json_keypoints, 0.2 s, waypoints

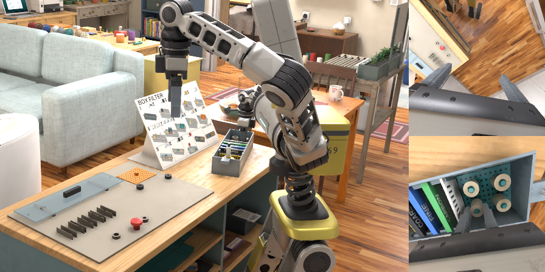R 19 -667 54, 1 0 -100, -36 -93 0, 26. L 392 242 511, 0 0 -100, 0 100 0, 110. Base. Camera 479 1409 878, -13 -93 -35, -99 12 5
{"right": {"points": [18.5, -667.1, 174.2, 27.6, -645.5, 54.3, 10.9, -688.7, 54.1]}, "left": {"points": [392.0, 242.1, 631.4, 392.4, 307.3, 511.5, 391.8, 177.3, 511.3]}, "base": [0.0, 0.0, 0.000]}

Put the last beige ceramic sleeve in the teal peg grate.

{"right": {"points": [18.4, -668.3, 174.2, 29.3, -640.9, 54.5, 9.1, -693.4, 53.9]}, "left": {"points": [392.1, 241.7, 631.5, 392.4, 307.0, 511.6, 391.8, 177.0, 511.4]}}
